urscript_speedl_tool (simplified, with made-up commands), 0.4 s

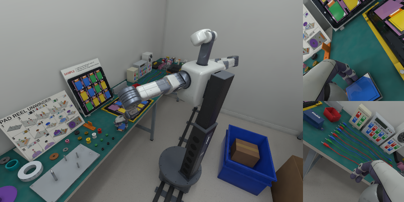R 409 683 1507, 0 100 0, -86 0 51, 64, tips 15 7 125, 24 86 126, 7 86 125, -10 40 66, -21 39 60. L -190 839 865, -1 100 -1, 96 1 -29, 54, tips 15 -8 124, 24 -77 126, 6 -77 125, -10 -41 57, -21 -41 52. Base. Camera 854, 4 55 83, 100 -6 0

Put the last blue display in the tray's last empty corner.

right: speedl(in_tool([0.000, 0.000, 0.000, 0.00, 0.00, 0.00]), a=5)
right: rq_move(85)
right: set_thumb([0.000, 0.000, 0.000])
right: set_index([0.000, 0.000, 0.000])
right: set_middle([0.000, 0.000, 0.000])
right: set_ring([0.000, 0.000, 0.000])
right: set_little([0.000, 0.000, 0.000])
left: speedl(in_tool([0.088, -0.080, -0.075, 0.01, 0.01, 0.73]), a=5)
left: rq_move(151)
left: set_thumb([0.000, 0.000, 0.000])
left: set_index([-0.002, 0.002, -0.001])
left: set_middle([0.000, 0.000, 0.000])
left: set_ring([0.001, -0.002, -0.003])
left: set_little([-0.001, -0.002, -0.002])
set_base([0.000, 0.000, 0.000])
